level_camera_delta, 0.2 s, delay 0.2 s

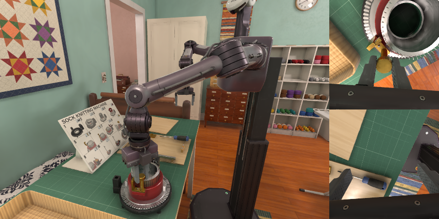R 146 343 1162, 0 100 -1, 99 0 13, 110. L -78 404 474, 0 100 0, 82 0 57, 24. Base. Camera 560, 0 32 95, 100 0 0

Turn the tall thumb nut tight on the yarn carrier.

R500500500 L497501499500502500476 B500500500
